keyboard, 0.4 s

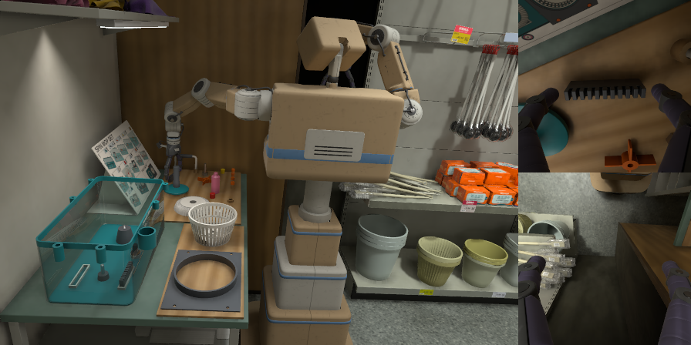R 364 236 1666, 0 100 0, -100 0 -5, 126, tips 0 -74 146, 0 74 147. L -354 669 1623, 0 100 0, 29 0 96, 104, tips 0 61 146, 0 -60 147. Base. Camera 711, 3 37 93, 100 -7 0

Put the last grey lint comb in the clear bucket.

L> f6 w1 x1
